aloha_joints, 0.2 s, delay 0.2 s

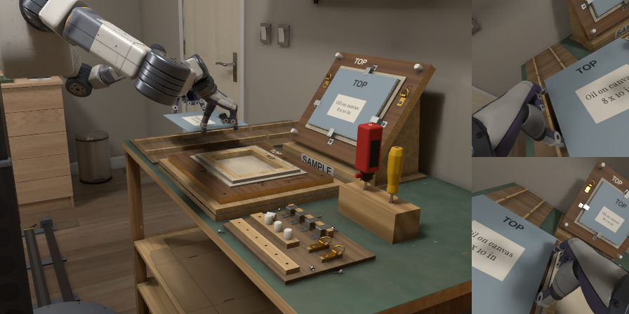R joints 49 51 -71 114 30 -62 72, 530 -169 119, 1 17 -99, 100 -2 1, 64, tips 15 -8 122, 15 98 126, 7 43 75, -10 40 66, -21 39 60. L joints 27 28 -42 111 19 -78 51, 535 96 121, 0 -17 -99, -100 2 0, 69, tips 13 9 123, 15 -107 123, 7 -43 75, -10 -40 66, -22 -39 60. Torso joints 821. Base. Camera -102 -1493 493, 44 85 -30, 89 -46 0
[0.478, 0.487, -0.735, 1.937, 0.334, -1.369, 0.885, 0.72, 0.013, 0.009, 0.123, 0.015, -0.107, 0.123, 0.007, -0.043, 0.075, -0.010, -0.040, 0.066, -0.022, -0.039, 0.060, 0.849, 0.896, -1.241, 1.989, 0.528, -1.091, 1.263, 0.67, 0.015, -0.008, 0.122, 0.015, 0.098, 0.126, 0.007, 0.043, 0.075, -0.010, 0.040, 0.066, -0.021, 0.039, 0.060, 0.821, 0.000, 0.000, 0.000]

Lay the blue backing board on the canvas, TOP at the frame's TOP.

[0.479, 0.482, -0.738, 1.937, 0.332, -1.369, 0.887, 0.72, 0.018, 0.008, 0.122, 0.017, -0.112, 0.121, 0.007, -0.043, 0.074, -0.010, -0.040, 0.066, -0.021, -0.039, 0.060, 0.849, 0.896, -1.241, 1.991, 0.531, -1.086, 1.262, 0.66, 0.019, -0.008, 0.122, 0.018, 0.097, 0.126, 0.007, 0.043, 0.074, -0.010, 0.040, 0.066, -0.021, 0.039, 0.059, 0.821, 0.000, -0.004, 0.000]
